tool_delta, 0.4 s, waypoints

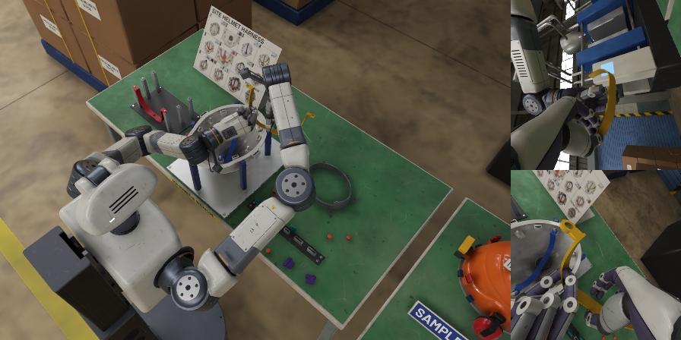R 50 1022 865, -19 90 -39, 42 43 80, 28, tips 15 25 125, 23 68 125, 6 68 125, -10 40 66, -21 39 59. L -15 1000 904, 39 14 91, -84 46 29, 0, tips 14 -40 123, 23 -52 125, 5 -52 125, -10 -43 56, -22 -42 51. Base. Camera 2113, 0 83 56, 100 0 0

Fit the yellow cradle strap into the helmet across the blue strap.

R503502507497509501499t500502499i501501501m500499500r500500499l500500500 L500501500500500500500t506470484i497514494m500516491r500500500l501501501 B500500500
